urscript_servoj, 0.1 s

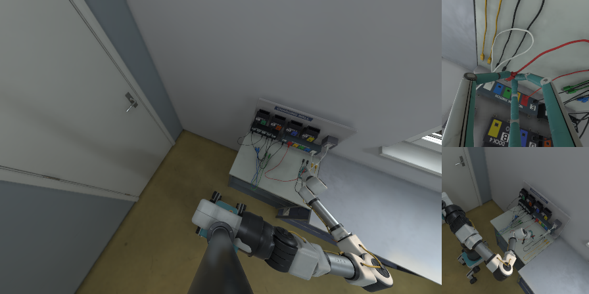R joints 26 77 -60 119 26 -47 -23, 554 -406 877, 58 -2 -81, 5 100 1, 4, tips 0 -18 197, 1 2 200, -5 1 201. Torso joints 439. Base. Camera 35 14 1942, 38 18 -91, 41 -91 -1
servoj([0.4451, 1.3397, -1.0464, 2.0760, 0.4500, -0.8251, -0.4087])
rq_move(249)
set_thumb([0.000, -0.018, 0.197])
set_index([0.001, 0.002, 0.200])
set_middle([-0.005, 0.001, 0.201])
set_torso([0.439])
set_base([0.000, 0.000, 0.0000])

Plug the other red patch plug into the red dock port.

servoj([0.4846, 1.3760, -1.0195, 2.2193, 0.5038, -0.9228, -0.4073])
rq_move(134)
set_thumb([0.000, 0.025, 0.177])
set_index([-0.053, -0.030, 0.156])
set_middle([0.053, -0.031, 0.155])
set_base([0.000, 0.000, -0.0002])
